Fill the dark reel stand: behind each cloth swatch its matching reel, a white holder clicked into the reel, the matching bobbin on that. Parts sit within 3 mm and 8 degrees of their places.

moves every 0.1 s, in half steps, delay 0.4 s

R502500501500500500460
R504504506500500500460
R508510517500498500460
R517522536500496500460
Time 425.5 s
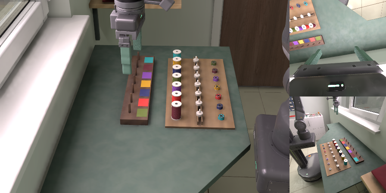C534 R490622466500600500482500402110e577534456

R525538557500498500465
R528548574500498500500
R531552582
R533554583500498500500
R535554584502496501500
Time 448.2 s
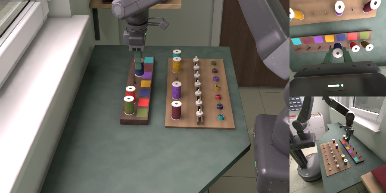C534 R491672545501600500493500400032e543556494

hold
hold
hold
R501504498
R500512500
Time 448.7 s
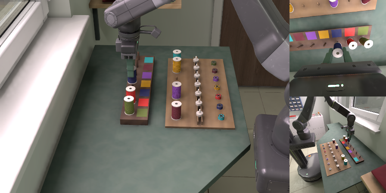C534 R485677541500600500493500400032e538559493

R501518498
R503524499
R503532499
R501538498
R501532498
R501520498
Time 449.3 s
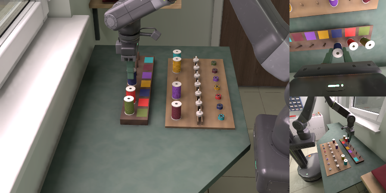C534 R485680541500600500493500400032e537561494

R501508498
R501502498
hold
hold
R501500498500500500512
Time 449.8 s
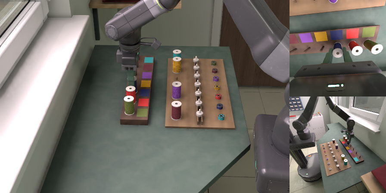C534 R485688541500600500493500400032e533565496

hold
hold
hold
hold
hold
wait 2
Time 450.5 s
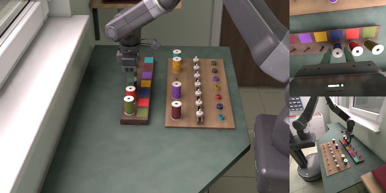C534 R485688541500600500493500400044e533565496

R503484499
R503470499
R504456500
R508450506
R525456522
R543468541
R560480557
R571486567
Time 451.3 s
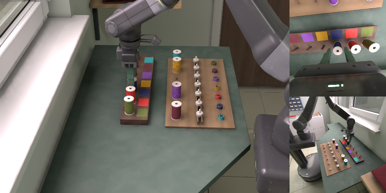C534 R485683541500600500493500400044e535562495

R576494571
R575500573
R575504573
R576506571
R575512568
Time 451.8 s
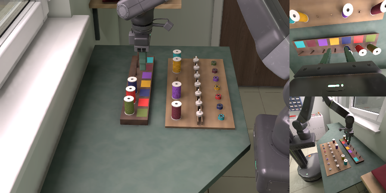C534 R497676553500600499493499400044e544558499

R567514565
R555516553
R542518539
R524520520
R510518507
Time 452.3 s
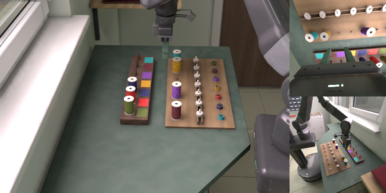C534 R517677573500600499493499400044e552559511

R503510499
R501502498
hold
hold
hold
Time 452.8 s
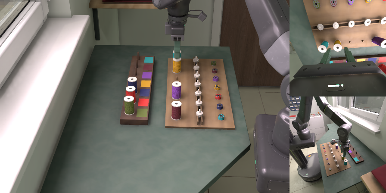C534 R526683582500600499493499400044e555563518

hold
R500498496
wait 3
R503510499
R503522499
R503534499
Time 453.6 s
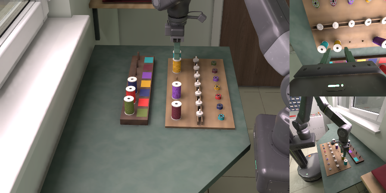C534 R526683582500600500493500400044e555563518

R501536498
R501528498
R501514498
hold
R501500498
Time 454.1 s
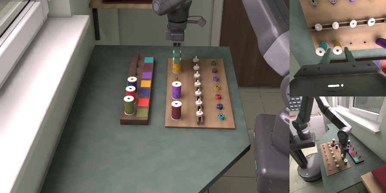C534 R526689582500600500493500400044e553565520

R501498498502500501484
R501500498
hold
hold
hold
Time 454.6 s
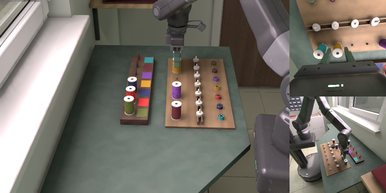C534 R526692582500600500493500400044e552568522

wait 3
R501486498
R501470498
R494448493
R484432486
R464430473
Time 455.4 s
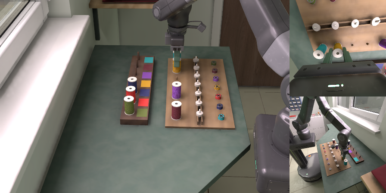C534 R526692582500600500493500400032e552568522

R447438461
R430452451
R422466445
R416480443
R416490443
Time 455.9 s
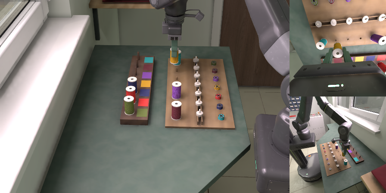C534 R522679579500600500493500400032e554561515

R420500444
R423506446
R439512455
R456516467
R477518483
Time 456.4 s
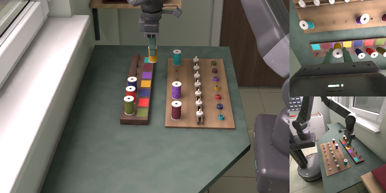C534 R501671565500600500493500400032e547559505

R493518492
R499512497
hold
hold
hold
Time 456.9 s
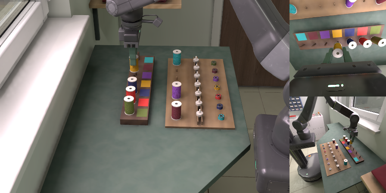C534 R486675555500600500493500400032e538563501

R503504499
R503512499
R502518496
R502524496
R501532498
R501540498
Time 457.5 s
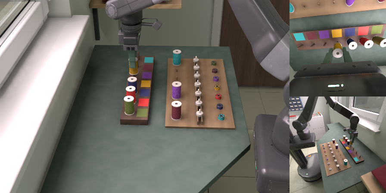C534 R486677555500600500493500400032e538564501

R501532498
R501522498
R501508498
hold
hold
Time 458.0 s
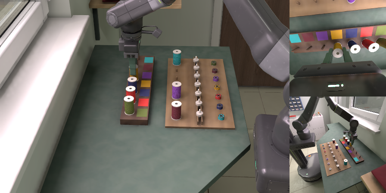C534 R486685555500600500493500400032e535567503

R501498498500500500512
hold
hold
hold
hold
hold
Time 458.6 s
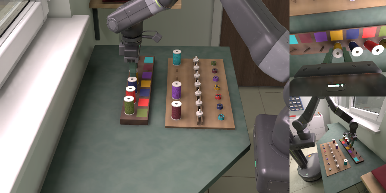C534 R486688555500600500493500400032e534569504

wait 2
R503484499
R503466497
R510448493
R521442487
R545446478
R572458467
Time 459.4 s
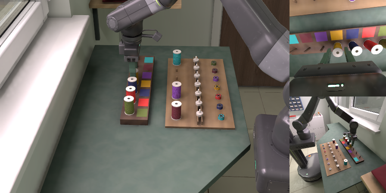C534 R486686555500600500493500400044e534568503

R590474459
R599490455
R599508455
R595520455
R576530462
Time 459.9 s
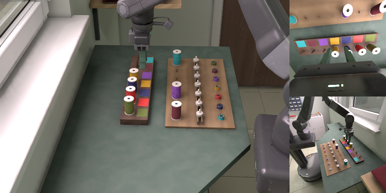C534 R497674550500600500493500400044e544557498

R556534473
R531534485
R513526495
R503514499
hold
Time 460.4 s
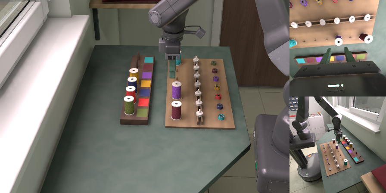C534 R519677540500600500493500400044e556548492

hold
hold
R501510498
R499524497
R499534497
R501536498
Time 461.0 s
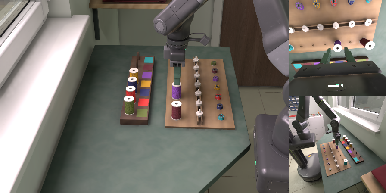C534 R523683538500600500493500400044e554549494

R503528499
R503516499
R501506498
hold
hold
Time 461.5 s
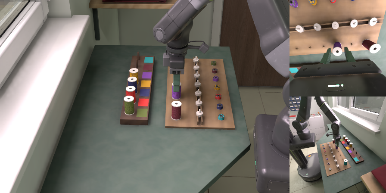C534 R523690538500600500493500400044e550553497

R501498498500500500484
hold
hold
hold
hold
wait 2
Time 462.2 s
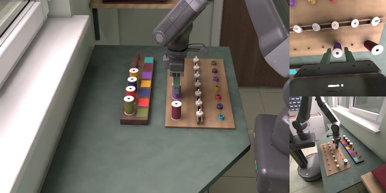C534 R523692538500600500493500400044e549554498

hold
R503486499
R500470500
R496448505
R486434511
R468432527
R450438543
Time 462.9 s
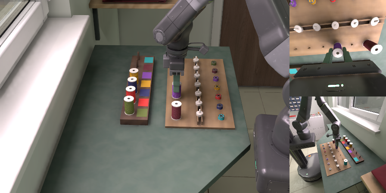C534 R523690538500600500493500400032e549554498

R436454555
R429468560
R425482565
R422490566
R426498563
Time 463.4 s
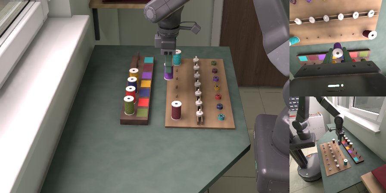C534 R514674546500600500493500400032e554549494

R432506559
R446512548
R460518535
R478518519
R493518506
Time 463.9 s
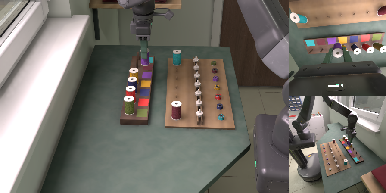C534 R494672563501600500493500400032e544560503

hold
R502502496
hold
hold
R501506498
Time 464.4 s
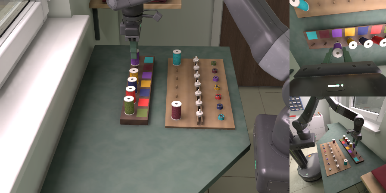C534 R487676570500600500493500400032e537569509

R502512496
R502518496
R501522498
R501532498
R501540498
R501534498
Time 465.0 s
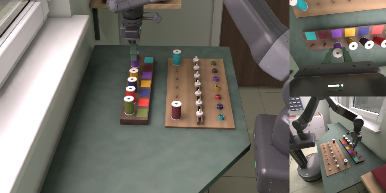C534 R487679570500600500493500400032e537570509

R501522498
hold
hold
hold
R502498496500500500512
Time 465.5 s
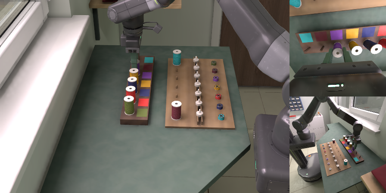C534 R487688570500600500493500400032e534574511

hold
hold
hold
hold
hold
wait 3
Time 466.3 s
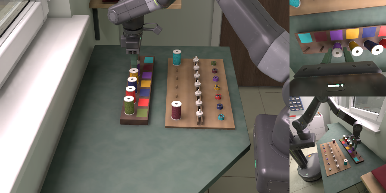C534 R487688570500600500493500400044e534575511

R501486498
R501470498
R502452496
R507444490
R518448469
R531458446
R542472427
R549484415
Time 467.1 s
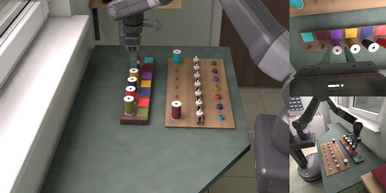C534 R487683570500600500493500400044e535572510

R554492408
R553498406
R553504406
R552506407
R554510408
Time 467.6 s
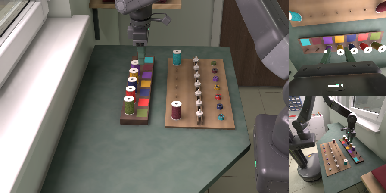C534 R494674557500600500493500400044e544558500

R554514408
R551516411
R548518416
R540520430
R530522448
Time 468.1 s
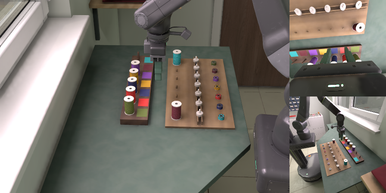C534 R509675530500600500493500400044e553547486

R517522472
R507520490
hold
R501502498
hold
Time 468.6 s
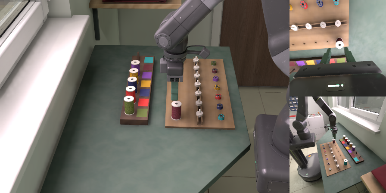C534 R520680511500600500493500400044e556543477

hold
R502500501
hold
R500506500
R500516500
R502528501
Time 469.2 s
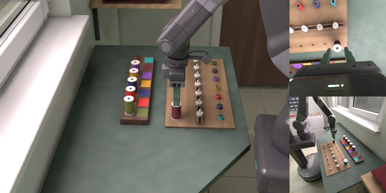C534 R521683509500600500493500400044e554544478

R502536501
R501534498
R501522498
R501510498
hold
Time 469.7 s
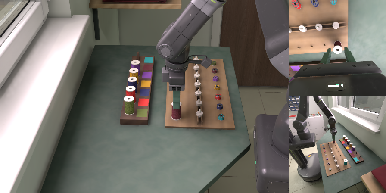C534 R521688510500600500493500400044e551546479

R503500499
R503500499500500500484
hold
hold
hold
hold
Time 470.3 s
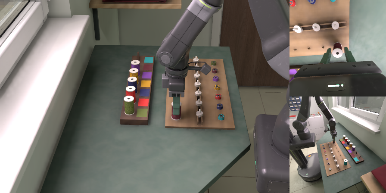C534 R521692509500600500493500400044e547549481

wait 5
R502500501
hold
hold
hold
R502488501
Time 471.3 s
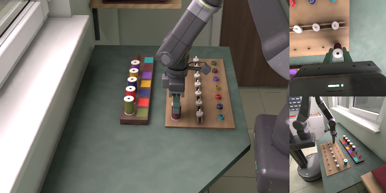C534 R521692509501600500493500400032e546549481

R502472501
R498456505
R493446516
R481444542
R472448567
R465456583
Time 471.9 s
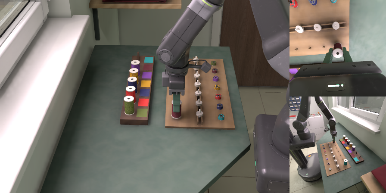C534 R521690510501600500493500400032e549548480

R463464588
R459472591
R458476593
R458480593
R460482594
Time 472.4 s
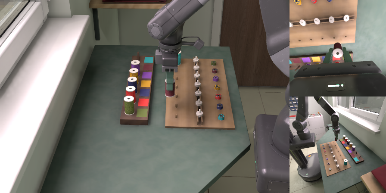C534 R515676523500600500493500400032e556545483

R460486594
R459490596
R457494595
R458498593
R462504590
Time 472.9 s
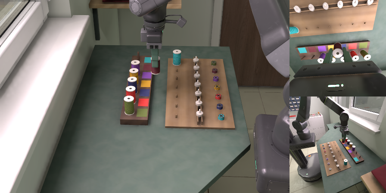C534 R504670548501600500493500400032e550552495

R464512585
R471522566
R480528544
R490528522
R498522505
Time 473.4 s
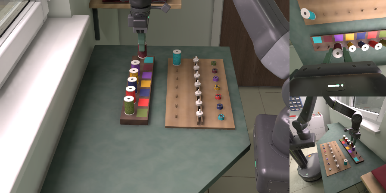C534 R493670574501600500493500400032e542566510

R501512498
hold
hold
hold
hold
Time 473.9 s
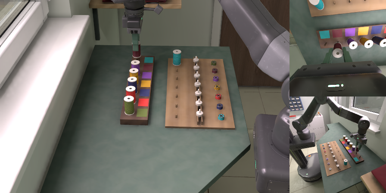C534 R488677585501600500493500400032e537577518

hold
R502496496
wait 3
R499504497
R500512496
R500518496
R501522498
